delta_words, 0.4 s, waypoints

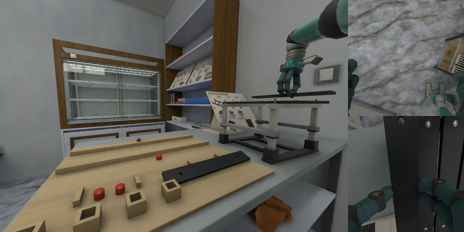R 497 -45 537, -12 99 -3, -92 -12 -36, 31, tips 0 -25 145, 12 23 147, -12 23 147. L -614 -171 -143, -19 97 18, 70 0 71, 126, tips 0 75 145, 12 -74 147, -12 -74 147. Base. Head -46 6. Camera 184, 0 10 100, 100 0 0

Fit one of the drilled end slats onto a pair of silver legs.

R down 6 near 1 tipaway 1 tipright 1 close 15t500513496i500490497m500490497 L right 0 B500500500 E500501
